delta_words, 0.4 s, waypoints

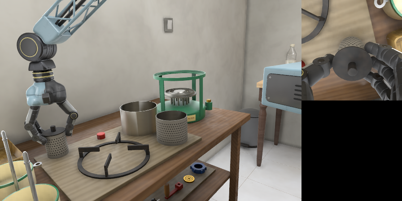R -337 269 663, 0 100 0, -93 0 -36, 62, tips 0 -43 176, 30 32 177, 0 43 178, -30 32 177. Camera 358, -2 26 97, 100 6 0

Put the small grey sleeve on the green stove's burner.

R right 1 up 22 away 1 close 15t500512498i500496500m500487498r500498500
